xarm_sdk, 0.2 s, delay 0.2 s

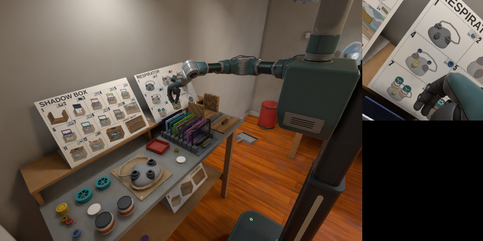R 647 26 1054, 5 1 -100, 100 -5 5, 12, tips 15 33 125, 24 60 125, 7 60 125, -10 40 66, -21 39 60. Base. Camera 24 702 1447, 56 -66 -50, -77 -63 -4
arm.set_servo_cartesian([647.5, 26.0, 1054.0, 177.2, -0.5, 86.9])
arm.set_gripper_position(102)
arm.move_thumb(15.2, 33.5, 124.6)
arm.move_index(23.6, 60.1, 125.1)
arm.move_middle(6.5, 60.0, 125.2)
arm.move_ring(-9.9, 40.3, 66.2)
arm.move_little(-20.9, 38.6, 59.7)
base.move(0.0, 0.0, 0.0)

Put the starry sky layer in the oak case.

arm.set_servo_cartesian([651.1, 26.6, 1042.8, 177.2, -0.5, 86.9])
arm.set_gripper_position(101)
arm.move_thumb(15.2, 33.6, 124.6)
arm.move_index(23.8, 60.6, 125.3)
arm.move_middle(6.5, 60.1, 124.6)
arm.move_ring(-10.4, 40.5, 65.6)
arm.move_little(-21.3, 38.5, 59.6)
